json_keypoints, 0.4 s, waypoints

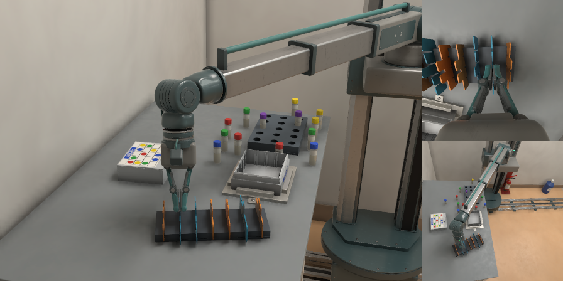R 976 -524 63, 24 7 -97, 30 -95 0, 1. Base. Camera 1866 -237 635, -88 -22 -41, -24 97 0
{"arm": {"points": [947.1, -532.5, 179.4, 973.4, -513.9, 63.3, 979.6, -533.9, 63.4]}, "base": [0.0, 0.0, 0.000]}

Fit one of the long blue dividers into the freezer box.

{"arm": {"points": [947.1, -532.3, 229.4, 973.6, -514.3, 113.3, 979.4, -533.4, 113.4]}}
